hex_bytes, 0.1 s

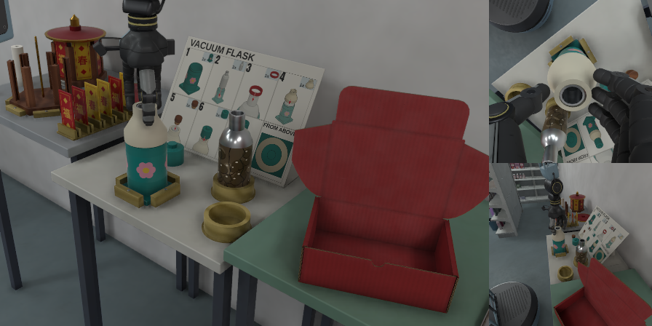R -195 443 1073, 0 100 -1, -28 1 96, 63, tips 0 -44 176, 30 41 177, 0 42 178, -30 42 178. Camera 622, 3 47 88, 100 -6 0

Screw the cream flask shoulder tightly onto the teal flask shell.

7FA7FE8048007FF59C963800800800800800800800800800800800800
